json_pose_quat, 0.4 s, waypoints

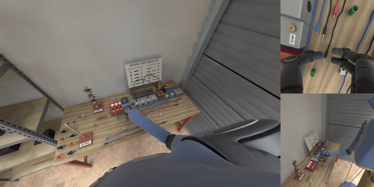R 654 -87 77, 3 -10 -99, -97 -23 -1, 22, tips 0 -23 159, 15 22 160, -15 22 160. Base. Camera 129 -30 1011, 62 -21 -75, -33 -94 0
{"arm": {"position": [0.654, -0.087, 0.077], "rotation": [0.030, 0.782, -0.621, 0.043], "gripper": 0.022, "thumb": [0.000, -0.023, 0.159], "index": [0.015, 0.022, 0.160], "middle": [-0.015, 0.022, 0.160]}, "base": [0.000, 0.000, 0.000]}

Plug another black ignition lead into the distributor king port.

{"arm": {"position": [0.649, -0.042, 0.058], "rotation": [0.001, 0.693, -0.720, 0.000], "thumb": [0.000, -0.024, 0.159]}}
